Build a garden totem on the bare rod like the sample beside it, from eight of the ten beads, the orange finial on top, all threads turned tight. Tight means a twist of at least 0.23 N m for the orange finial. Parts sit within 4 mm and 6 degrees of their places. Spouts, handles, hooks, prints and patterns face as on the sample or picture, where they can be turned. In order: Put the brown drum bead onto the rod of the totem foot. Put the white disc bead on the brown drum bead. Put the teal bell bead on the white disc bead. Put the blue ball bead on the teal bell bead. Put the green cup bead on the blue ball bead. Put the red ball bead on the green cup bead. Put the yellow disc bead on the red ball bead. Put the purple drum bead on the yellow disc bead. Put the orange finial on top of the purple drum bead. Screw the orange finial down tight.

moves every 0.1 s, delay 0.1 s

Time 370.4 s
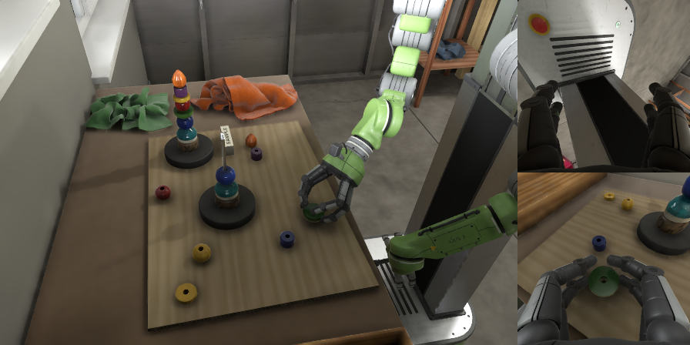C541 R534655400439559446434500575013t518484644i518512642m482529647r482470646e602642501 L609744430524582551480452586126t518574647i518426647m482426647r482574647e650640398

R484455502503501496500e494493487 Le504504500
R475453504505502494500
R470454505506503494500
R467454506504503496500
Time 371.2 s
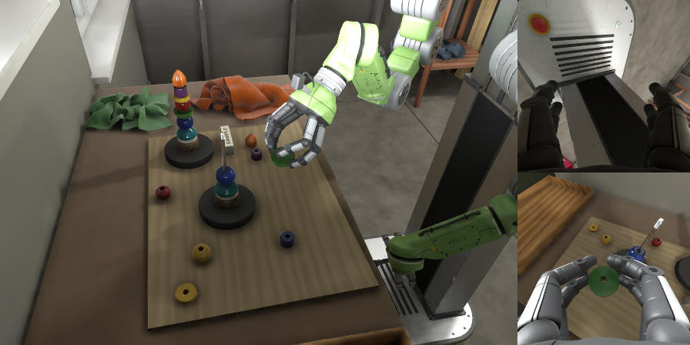C541 R512618404442567454437500578013t518484644i518512642m482529647r482470646e585626478 L609744430524582551480452586126t518574647i518426647m482426647r482574647e651641398

R466467508496502505500
R466477508497501505500
R466487507498501503500
R468496507498501502500
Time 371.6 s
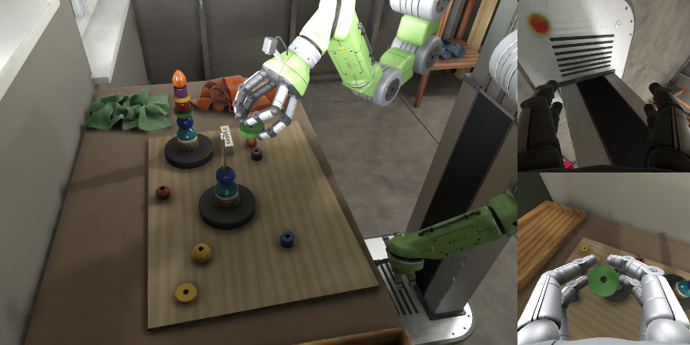C541 R497603407437561452439500580013t518484644i518512642m482529647r482470646e576620474 L609744430524582551480452586126t518574647i518426647m482426647r482574647e651641398

R474501506
R481503505
R490501503
R498500501
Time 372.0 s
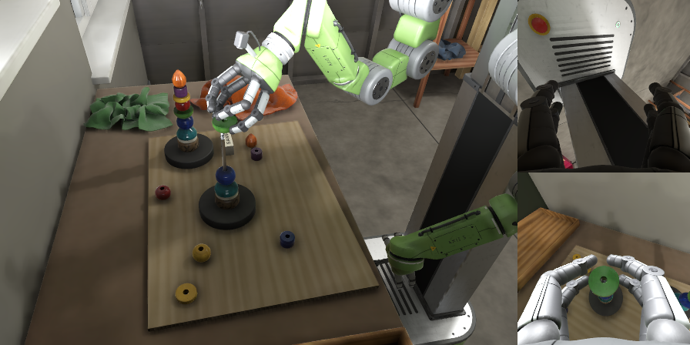C541 R485603409435559452440500580013t518484644i518512642m482529647r482470646e570619473 L609744430524582551480452586126t518574647i518426647m482426647r482574647e651641398

hold
hold
hold
hold
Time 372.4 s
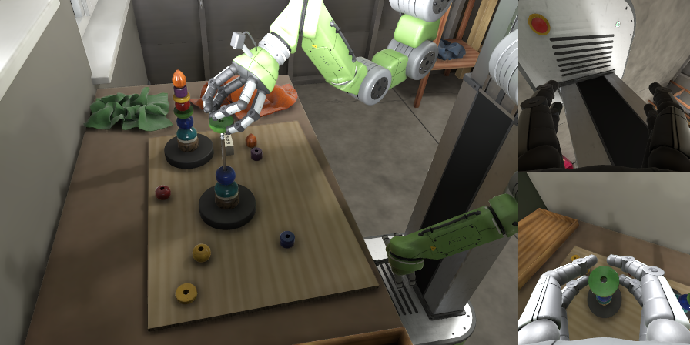C541 R484603409435559452440500580013t518484644i518512642m482529647r482470646e570619473 L609744430524582551480452586126t518574647i518426647m482426647r482574647e651641398

hold
R502499501
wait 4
R500502499
R500504498
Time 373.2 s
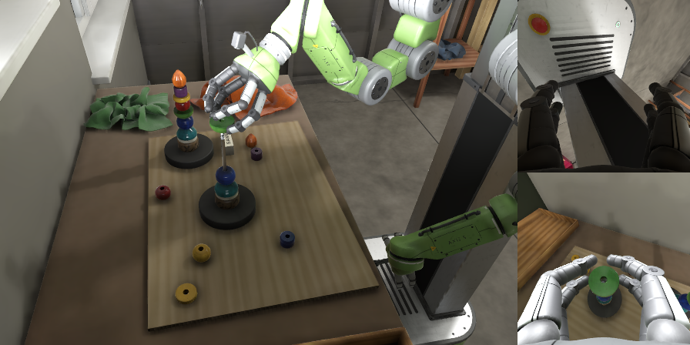C541 R485603409435559452440500580013t518484644i518512642m482529647r482470646e570619473 L609744430524582551480452586126t518574647i518426647m482426647r482574647e651641398

R500507499
R501511500
R501517501
R501523500
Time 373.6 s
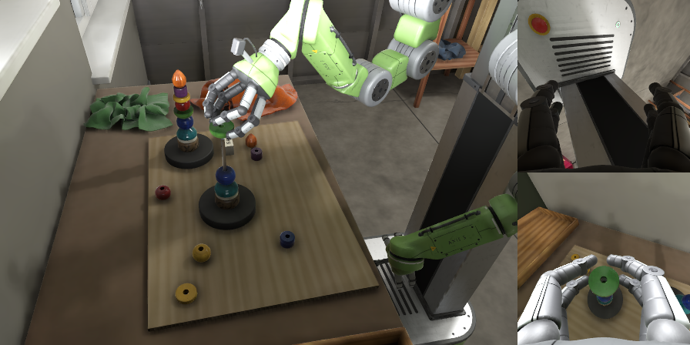C541 R484606408435559452440500580013t518484644i518512642m482529647r482470646e571620474 L609744430524582551480452586126t518574647i518426647m482426647r482574647e651641398

R501531500
R501537501
R501535501
R500527501i500501500m500482495
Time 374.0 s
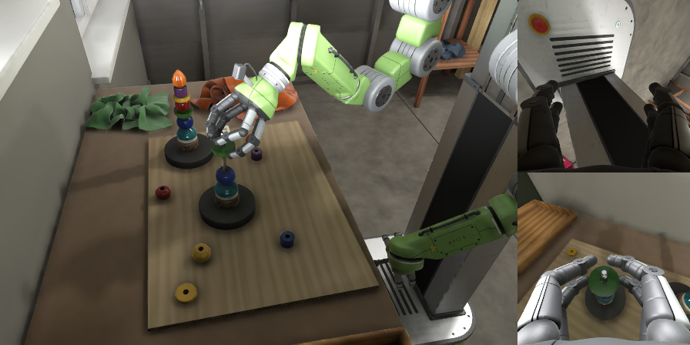C541 R485620408435559452440500580013t518484644i518512642m482529647r482470646e575627477 L609744430524582551480452586126t518574647i518426647m482426647r482574647e651641398

R500518501t500494501i500507502m500489497r500511497
R501511501t500483503i500519504m500502500r500499500
R501504500t500477503i500527504m500511500r500490500
Rt500482501i500522502m500512500r500489500
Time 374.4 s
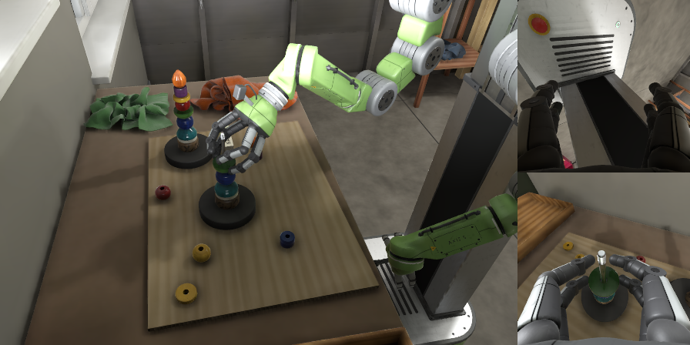C541 R484629409435559452440500580026t518477645i518519644m482530647r482469646e578631479 L609744430524582551480452586126t518574647i518426647m482426647r482574647e651641398

Rt500490500m500510500r500490500
Rm500504500r500496500
hold
hold
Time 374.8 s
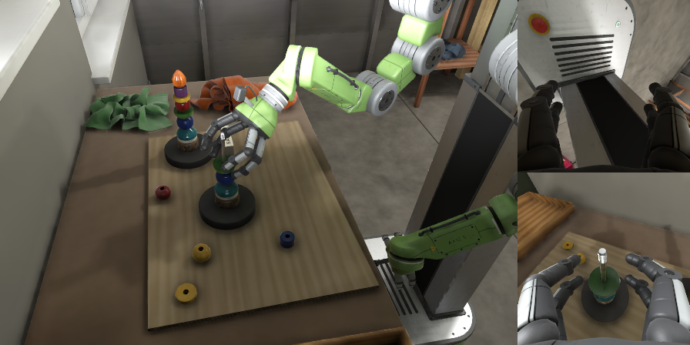C541 R484629408435559452440500580065t518459646i518540646m482541647r482459646e578631479 L609744430524582551480452586126t518574647i518426647m482426647r482574647e651641398

R507500506
R514500513501500499500
R521501522502500498500
R523501530t500503500i500497500m500497500r500503500
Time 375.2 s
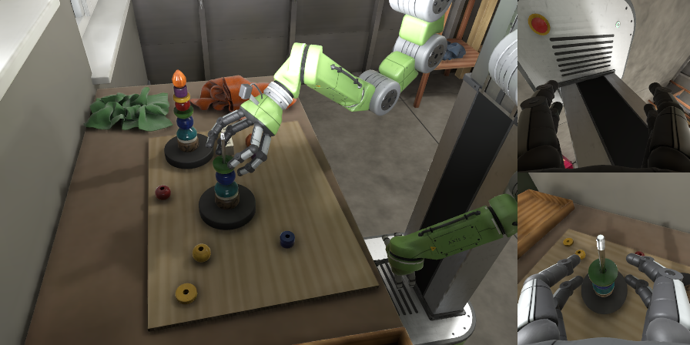C541 R488629412436560452440500580066t518459647i518541646m482541647r482459646e581631481 L609744430524582551480452586126t518574647i518426647m482426647r482574647e651641398

R506503536500501499500t500505500i500495500m500495500r500505500
R484504537499503501500t500505500m500495500r500505500
R467507531499503502500t500505500i500495500m500495500r500505500
R458509522498503503500t500505500i500495500m500495500r500505500
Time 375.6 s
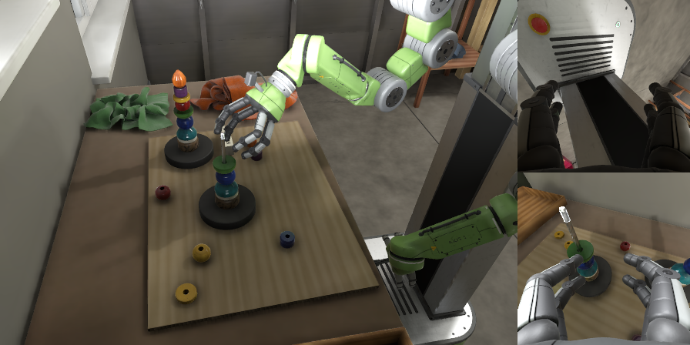C541 R488631427434559453442500581057t518464647i518536646m482537647r482463646e587633488 L609744430524582551480452586126t518574647i518426647m482426647r482574647e651641398

R454512510498502503500t500501500i500499500m500499500r500501500
R454516500499502502500t500504499i500494499m500494499r500506499
R456519491499502502500t500502500i500498500m500498500r500502500
R458521486t500503500i500495500m500495500r500505500
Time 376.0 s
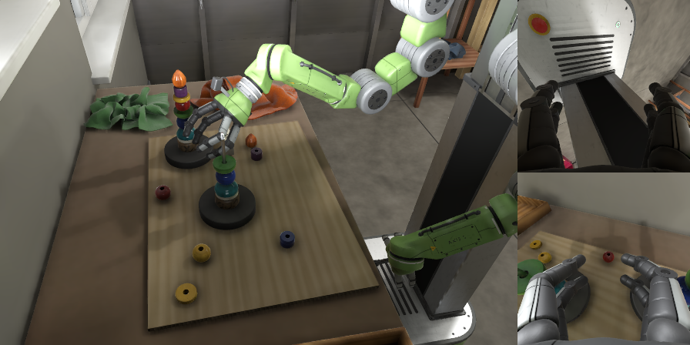C541 R467637430432556454444501583048t518468646i518532646m482532646r482468646e577633486 L609744430524582551480453586126t518574647i518426647m482426647r482574647e651641398

R462520483t500508499i500490498m500489498r500511498
R468518482t500499500i500501500m500501500r500500501
R477514485r500497501
R486509490m500506501r500494501
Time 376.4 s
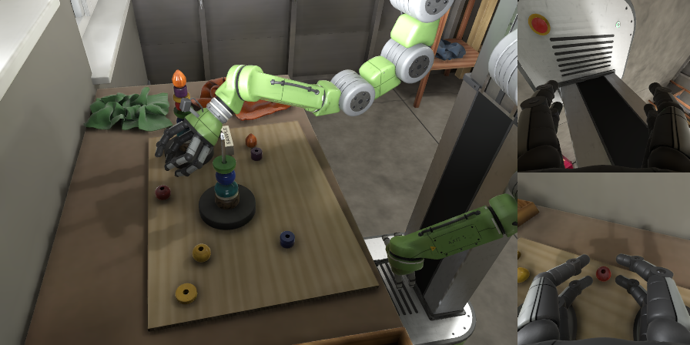C541 R451645423431556454445500583040t518471646i518527645m482527646r482473646e564631481 L609744430524582551480453586126t518574647i518426647m482426647r482574647e651641398

R495504494i500503501
hold
R501500500
hold
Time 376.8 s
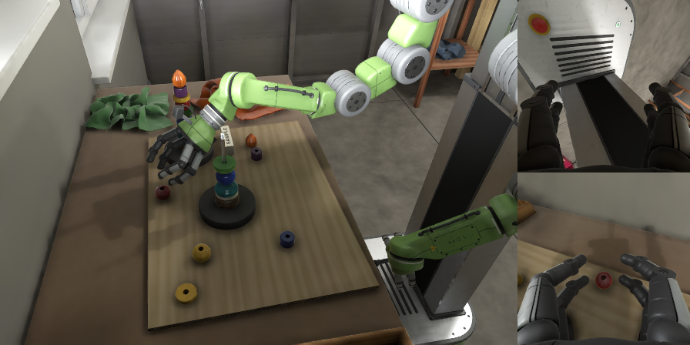C541 R449647421431555454445500583048t518468646i518532647m482531646r482469647e561631479 L609744430524582551480452586126t518574647i518426647m482426647r482574647e651641398

hold
hold
R498504498
R495509496
R494514495
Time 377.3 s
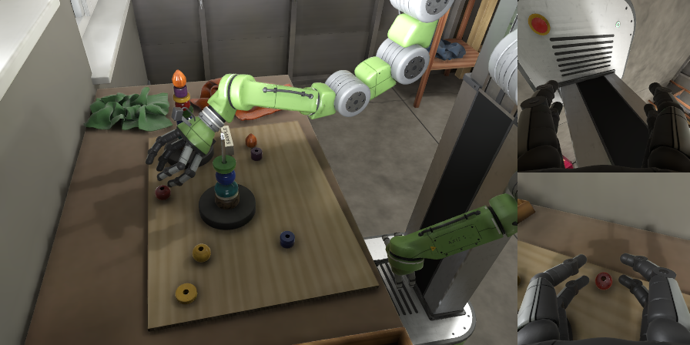C541 R448649420431556454445500583048t518468646i518532647m482531646r482468647e561631479 L609744430524582551480452586126t518574647i518426647m482426647r482574647e651641398

R495517496
R497516497
R499514499
R501513500
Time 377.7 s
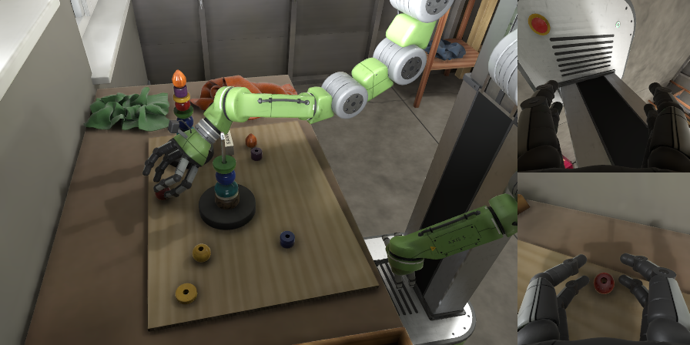C541 R446656418431556454445500583048t518468646i518532647m482531646r482468647e559631478 L609744430524582551480452586126t518574647i518426647m482426647r482574647e651641398

R501509501t500502500i500497500m500497500r500503500
R501506501t500508500i500491500m500492500r500508500
Rt500511500i500488500m500488500r500512500
R500500500t500511500i500488500m500488500r500512500
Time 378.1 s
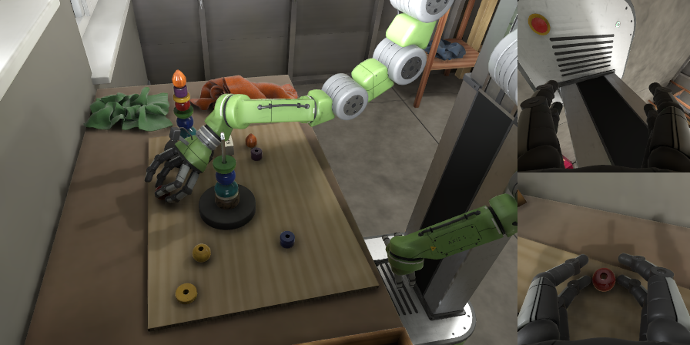C541 R446660418431556454445500583038t518473646i518527647m482527647r482473647e559633478 L609744430524582551480452586126t518574647i518426647m482426647r482574647e651641398

Rt500511500i500488500m500495500r500505500
Rt500500499i500498499m500496499r500504499
Rt500500498i500496497m500490496r500510496
Rt500502498i500493496m500485495r500515495
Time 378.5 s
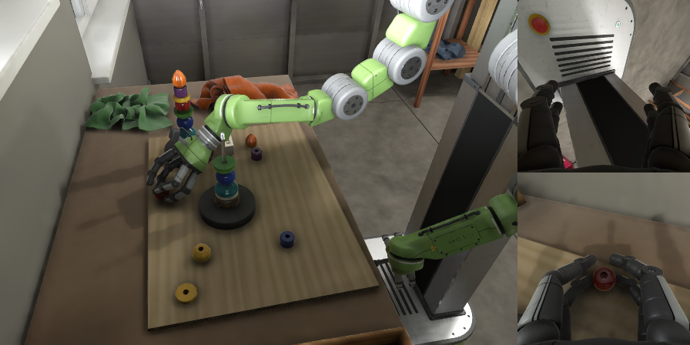C541 R445660418431555454445500583019t518482646i518517646m482525648r482475648e559633478 L609744430524582551480452586126t518574647i518426647m482426647r482574647e651641398

Rm500485495r500515495
Rt500504499
hold
hold
hold
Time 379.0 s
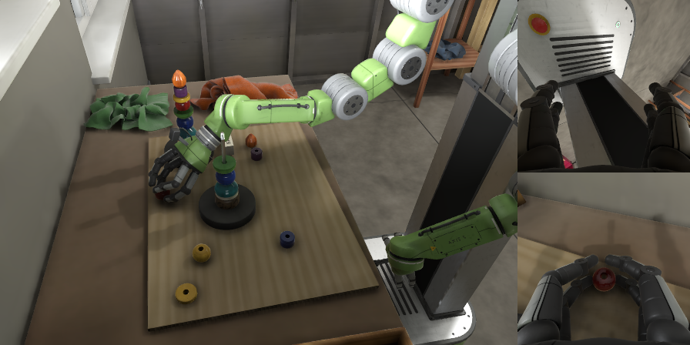C541 R445660418431555454445500583008t518486644i518510643m482524647r482476647e559633478 L609744430524582551480452586126t518574647i518426647m482426647r482574647e651641398

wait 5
R501490501
R501480501
R502468500e498494498
R505460499502500498500e494490496
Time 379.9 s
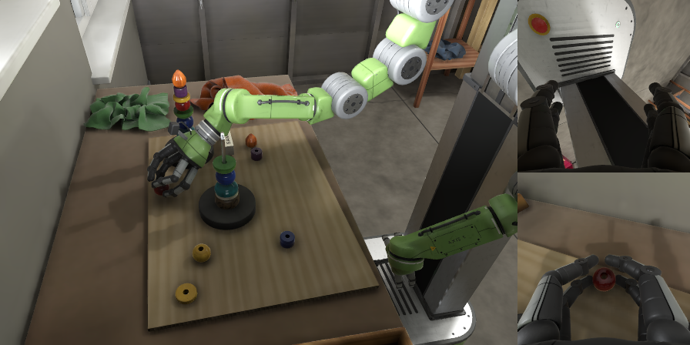C541 R446655419431556454445500583008t518486644i518510643m482524647r482476647e559632478 L609744430524582551480452586126t518574647i518426647m482426647r482574647e651641398

R510456498505499493500
R515454496507499489500
R521454494507499489500
R524452493506498491500
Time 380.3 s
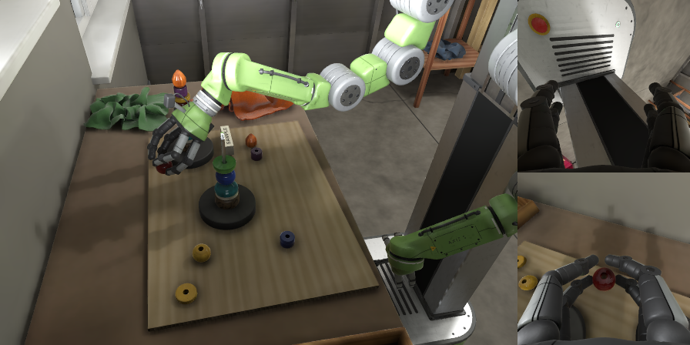C541 R450636417437566458444500583008t518486644i518510643m482524647r482476647e556624475 L609744430524582551480452586126t518574647i518426647m482426647r482574647e651641398

R526453494503498495500
R527452494499498501500
R529455495495498506500
R530458494493498509500
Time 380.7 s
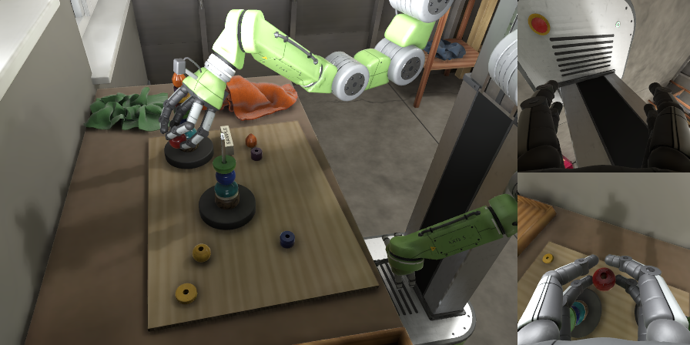C541 R462616415440568458442500582008t518486644i518510643m482524647r482476647e556615472 L609744430524582551480452586126t518574647i518426647m482426647r482574647e651641398

R531467493494498509500
R531477493495498507500
R532488493496499504500
R531496493498499502500
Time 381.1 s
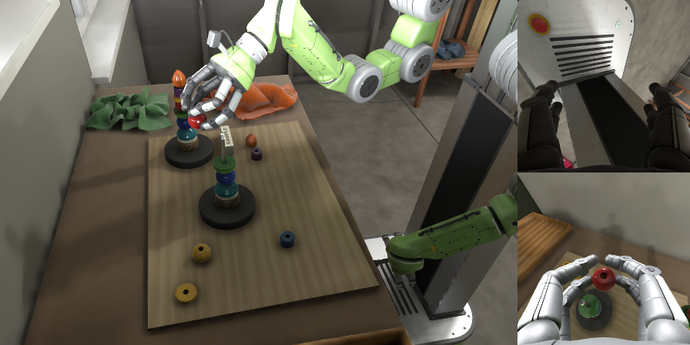C541 R475603412434556451440500580008t518486644i518510643m482524647r482476647e564617474 L609744430524582551480452586126t518574647i518426647m482426647r482574647e651641398

R526501494
R520503496500500500500
R511502498
hold
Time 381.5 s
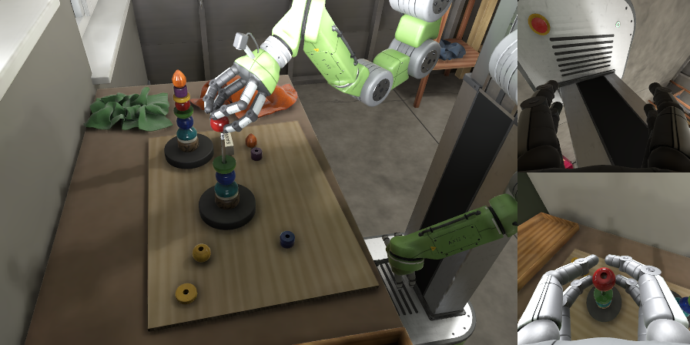C541 R484603409433555450440500580008t518486644i518510643m482524647r482476647e572621475 L609744430524582551480452586126t518574647i518426647m482426647r482574647e651641398

hold
R500500500
hold
hold
hold
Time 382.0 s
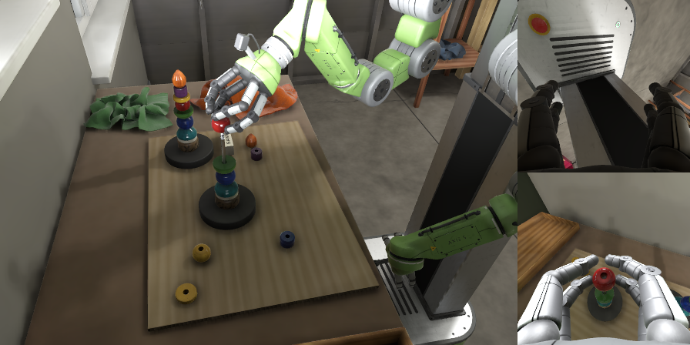C541 R485604409433555450440500580008t518486644i518510643m482524647r482476647e572621475 L609744430524582551480452586126t518574647i518426647m482426647r482574647e651641398

R501501500
R502504500
R502508500
R501511501
R500514501e503511502 Le500499500
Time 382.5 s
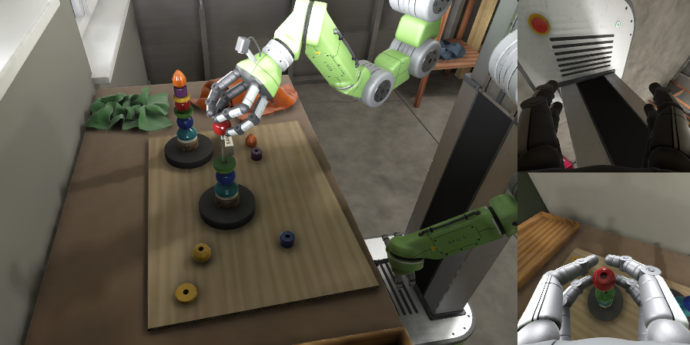C541 R485605409433555450440500580008t518486644i518510643m482524647r482476647e573622475 L609744430524582551480452586126t518574647i518426647m482426647r482574647e651641398

R500518501
R500524501
R501528500
R501527500
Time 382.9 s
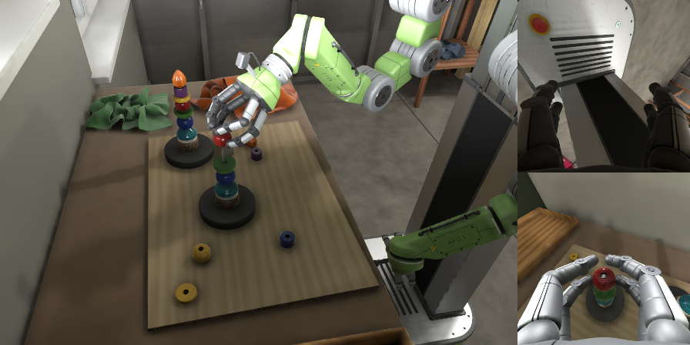C541 R485614409433555450440500580008t518486644i518510643m482524647r482476647e575627477 L609744430524582551480452586126t518574647i518426647m482426647r482574647e651641398

R501521501
R501514501t500495501i500506501m500492497r500508497
R501508500t500486502i500517503m500503499r500497499
Rt500480503i500524504m500511500r500489500
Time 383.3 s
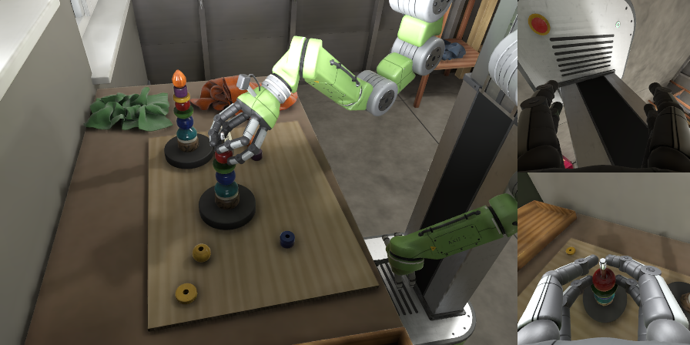C541 R485623409433555450440500580010t518485644i518510643m482524647r482476647e578631479 L609744430524582551480452586126t518574647i518426647m482426647r482574647e651641398

Rt500484502i500521503m500512500r500488500
hold
Ri500505500m500504500r500496500
R500500501
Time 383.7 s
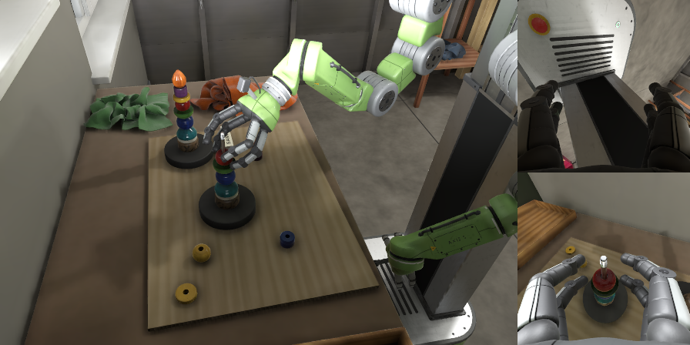C541 R485624409433555450440500580053t518465647i518534647m482535646r482465646e579631480 L609744430524582551480452586126t518574647i518426647m482426647r482574647e651641398

hold
hold
hold
R507501505501499498500
R515503510504499496500
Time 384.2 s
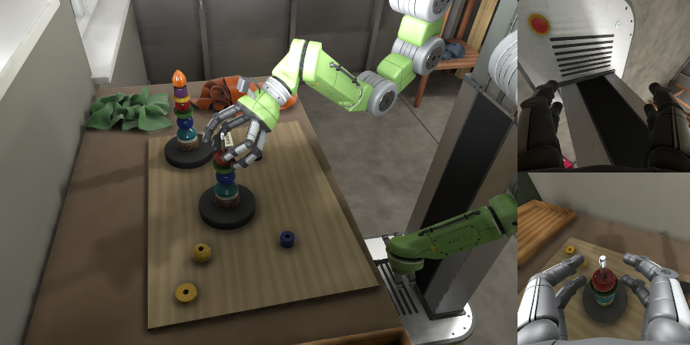C541 R485625409434556450440500580055t518465647i518535647m482536647r482464646e579631480 L609744430524582551480452586126t518574647i518426647m482426647r482574647e651641398

R526504515507498493500
R534504513508497490500t500502500i500498500m500498500r500502500
R535497495508496489500t500504499i500494499m500495499r500505499
R531490474507495491500t500502500i500498500m500498500r500502500
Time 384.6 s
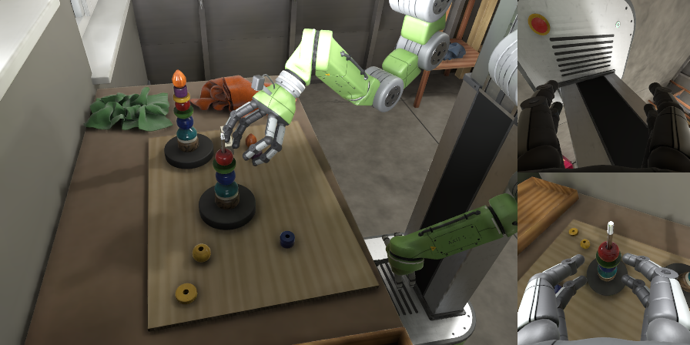C541 R497626414442567454437499578053t518465647i518535647m482535647r482465646e583629482 L609744430524582551480452586126t518574647i518426647m482426647r482574647e651641398

R518490459505495494500
R504495453503496497500
R491503453500496499500i500501500
R482511455499496500500
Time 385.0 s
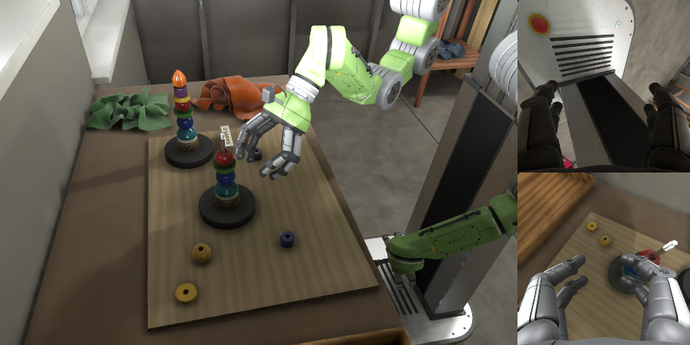C541 R503624396451574455432499573050t518467647i518533647m482534646r482467646e578622473 L609744430524582551480452586126t518574647i518426647m482426647r482574647e651641398

R476516459498497501500
R473519462497498502500
R471521464497498503500
R469522466497498503500
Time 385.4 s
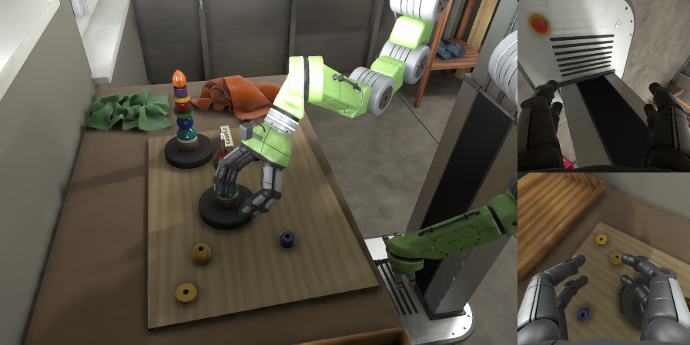C541 R493631378452573452429500571051t518467647i518533647m482534646r482467646e570619462 L609744430524582551480453586126t518574647i518426647m482426647r482574647e651641398

R468523467496498503500
R468524468496498503500
R470522470497498503500
R473519474497499503500
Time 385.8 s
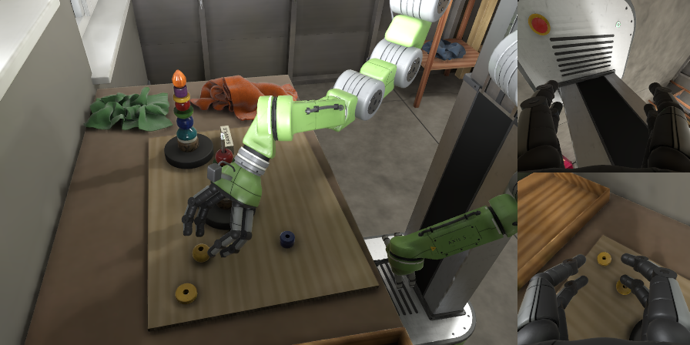C541 R479642362451570448427500568051t518467647i518533647m482534646r482467646e561616452 L609744430524582551480453586126t518574647i518426647m482426647r482574647e651641398

R480515481497499503500
R487510488
R493504495
hold
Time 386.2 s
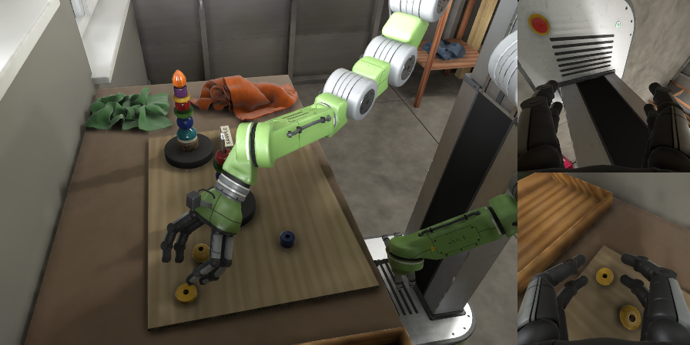C541 R472647354450568445426500567051t518467647i518533647m482534646r482467646e555612446 L609744430524582551480452586126t518574647i518426647m482426647r482574647e651641398

hold
hold
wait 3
R500498501
hold
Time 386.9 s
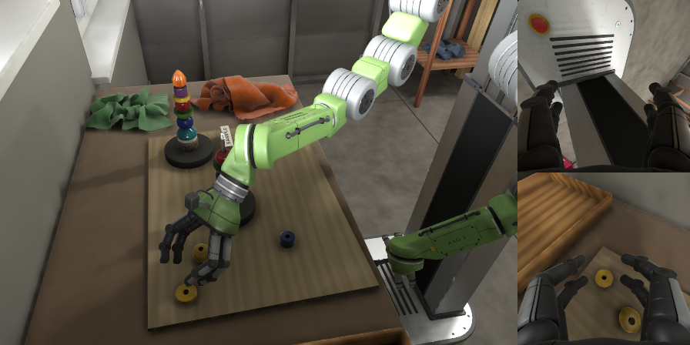C541 R471648354450567445426500567051t518467647i518533647m482534646r482467646e554612446 L609744430524582551480452586126t518574647i518426647m482426647r482574647e651641398

hold
hold
R499506499
R497512497
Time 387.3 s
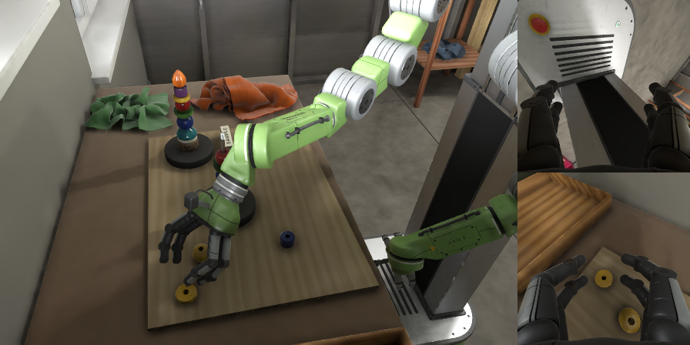C541 R471648354450567445426500567051t518467647i518533647m482534646r482467646e554612446 L609744430524582551480452586126t518574647i518426647m482426647r482574647e651641398

R496518495
R496520495
R497520497
R499516499
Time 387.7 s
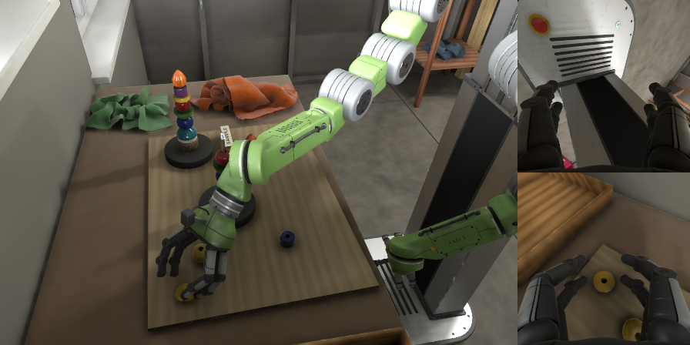C541 R469656352450567445426500567051t518467647i518533647m482534646r482467646e552611444 L609744430524582551480452586126t518574647i518426647m482426647r482574647e651641398

R500513501
R501510501t500503500i500497500m500497500r500502500
R501506501t500509500i500492500m500492500r500508500
R501502501t500512500i500488500m500488500r500512500
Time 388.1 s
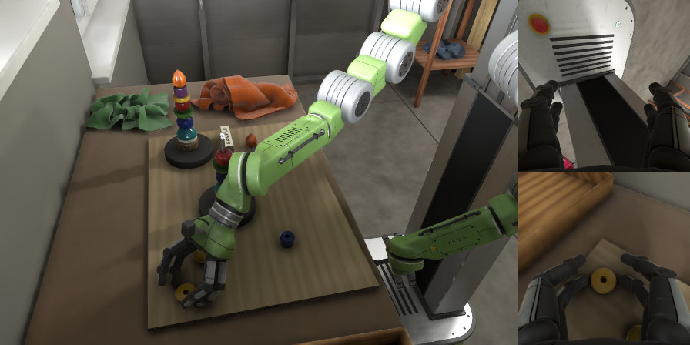C541 R469661351450567445426500567048t518468647i518532647m482533646r482467646e552612443 L609744430524582551480452586126t518574647i518426647m482426647r482574647e651641398

Rt500512500i500488500m500488500r500512500
Rt500511500i500488500m500488500r500512500
Rt500505500i500495500m500501500r500499500
Rt500504500i500495500m500501499r500499499
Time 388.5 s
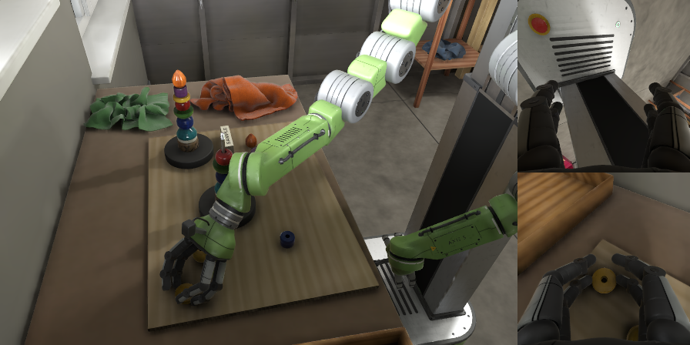C541 R469661351450567445426500567019t518483647i518518647m482526648r482474648e552612443 L609744430524582551480452586126t518574647i518426647m482426647r482574647e651641398

Rt500502498i500496498m500492497r500508497
Rt500505497i500492496m500486496r500514496
Rt500507496i500489495m500482495r500518495
Rt500505498i500492497
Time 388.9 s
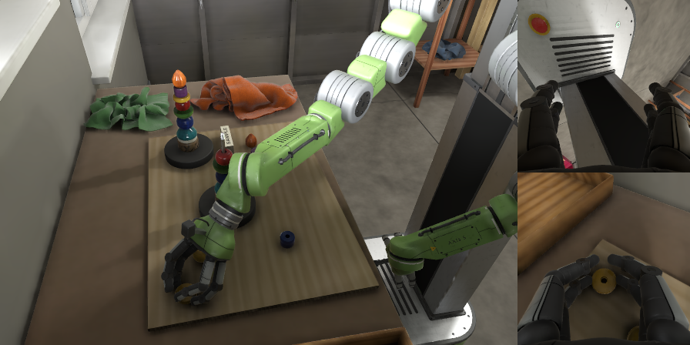C541 R469661351450567445426500567008t518488644i518512644m482526647r482474647e552612443 L609744430524582551480452586126t518574647i518426647m482426647r482574647e651641398

hold
hold
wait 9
R501493502
R501483502
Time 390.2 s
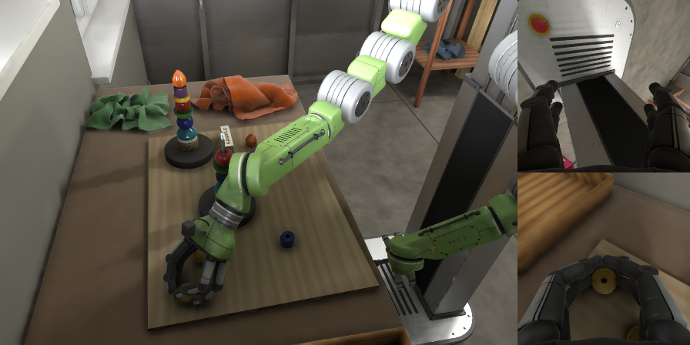C541 R469661351450567445426500567000t518491643i518506642m482526646r482475646e552612443 L609744430524582551480452586126t518574647i518426647m482426647r482574647e651641398

R502468505
R504460510500501500500
R506458518500502500500e507503511
R507457525500503500500e508506513
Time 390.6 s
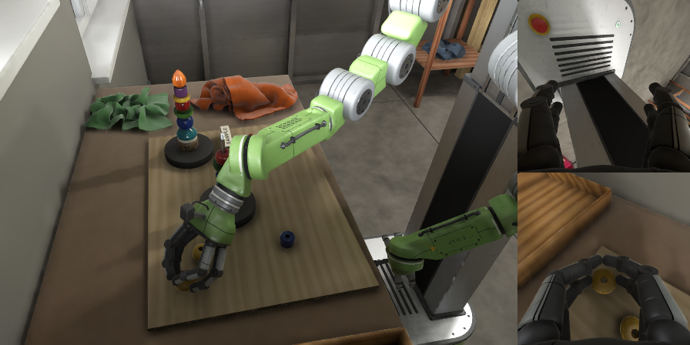C541 R469650353450567445427500568000t518491643i518506642m482526646r482475646e553611445 L609744430524582551480452586126t518574647i518426647m482426647r482574647e651641398

R508458531500504500500
R509458534500505500500
R510461536500505500500
R511460537500504500500
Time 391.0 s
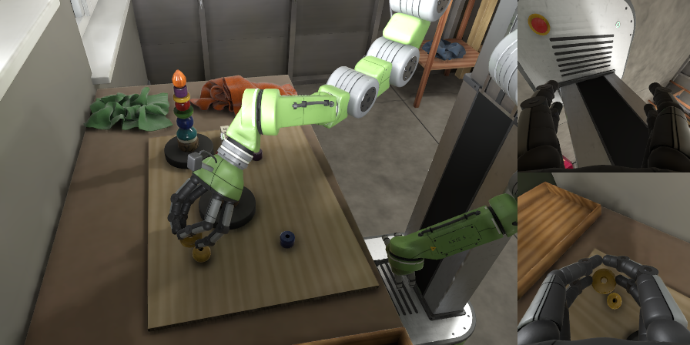C541 R473632366446567448430500572000t518491643i518506642m482526646r482475646e557613451 L609744430524582551480452586126t518574647i518426647m482426647r482574647e651641398

R511461538501505500500
R511462539501505499500
R511465539500504499500
R511468539500504500500
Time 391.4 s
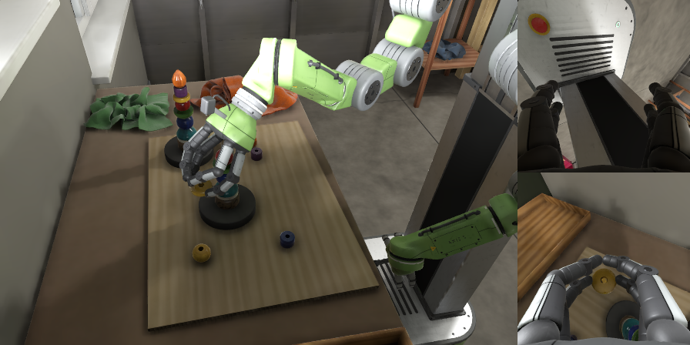C541 R477616382443567452435500576000t518491643i518506642m482525646r482475646e561612458 L609744430524582551480452586126t518574647i518426647m482426647r482574647e651641398

R510475536501504500500
R509482532
R509490531500502499500
R509496531
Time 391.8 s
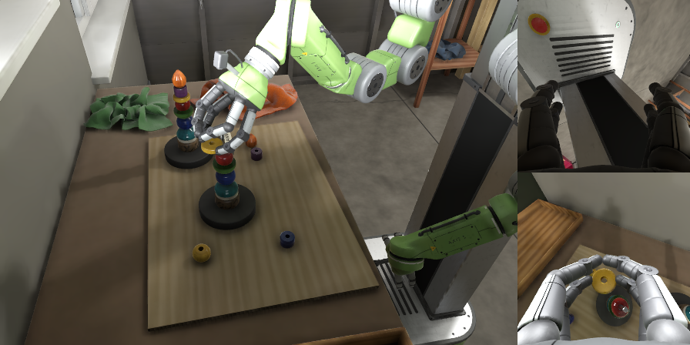C541 R481605397441566455439500579000t518491643i518506642m482525646r482475646e564611465 L609744430524582551480452586126t518574647i518426647m482426647r482574647e651641398

R507500527
R505502521
R503502512
hold
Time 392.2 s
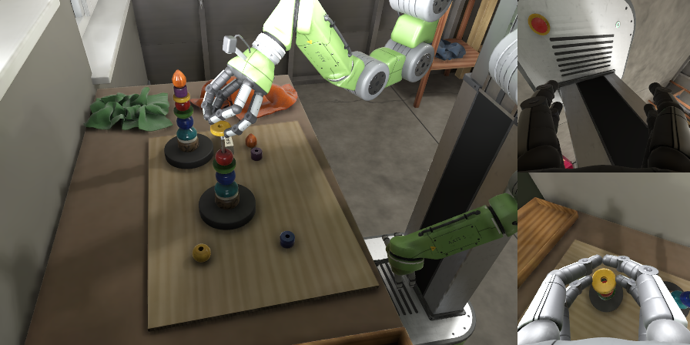C541 R484605408441567455440500580000t518491643i518506642m482525646r482475646e567614471 L609744430524582551480452586126t518574647i518426647m482426647r482574647e651641398

hold
hold
hold
hold
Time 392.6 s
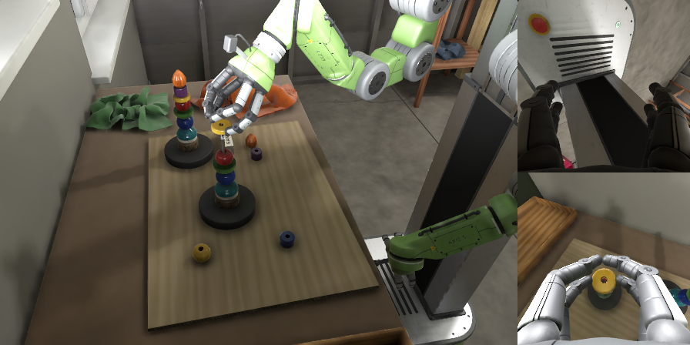C541 R484605409441567455440500580000t518491643i518506642m482525646r482475646e567614471 L609744430524582551480452586126t518574647i518426647m482426647r482574647e651641398

hold
R501502500
R502504499
R502508499
R501511500
R501514501
